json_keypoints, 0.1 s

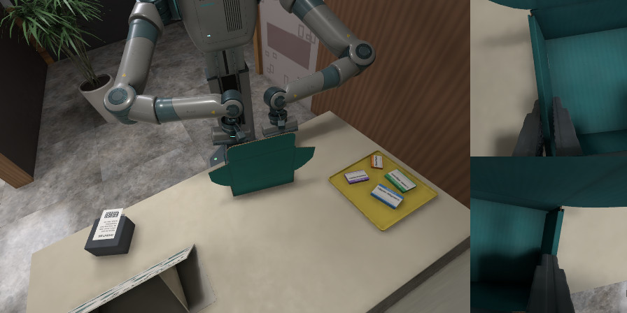R 551 -108 102, 8 -20 -98, 1 -98 20, 0. L 523 116 34, 26 4 -97, 0 -100 -4, 12. Base. Camera 1138 -107 790, -67 3 -74, 20 97 -14
{"right": {"points": [541.1, -83.5, 219.2, 550.9, -98.1, 100.0, 551.1, -117.6, 104.1]}, "left": {"points": [492.4, 111.3, 149.8, 523.3, 99.8, 33.3, 523.2, 132.1, 34.6]}, "base": [0.0, 0.0, 0.000]}

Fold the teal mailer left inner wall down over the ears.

{"right": {"points": [547.7, -59.9, 242.3, 558.4, -59.4, 122.4, 558.4, -79.6, 124.0]}, "left": {"points": [491.4, 110.2, 148.9, 522.2, 103.3, 32.2, 522.0, 132.8, 34.1]}, "base": [-0.1, -0.1, 0.000]}
